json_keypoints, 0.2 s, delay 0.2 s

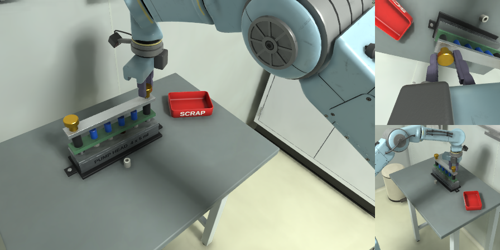R 733 40 153, 0 -1 -100, -52 86 0, 28. Camera 297 335 527, 50 -52 -69, -65 -75 8
{"arm": {"points": [732.8, 40.3, 272.8, 745.0, 18.9, 152.9, 720.1, 60.2, 152.7]}}

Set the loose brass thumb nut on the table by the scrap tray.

{"arm": {"points": [738.8, 50.8, 272.8, 757.6, 48.1, 152.8, 719.6, 52.8, 152.9]}}
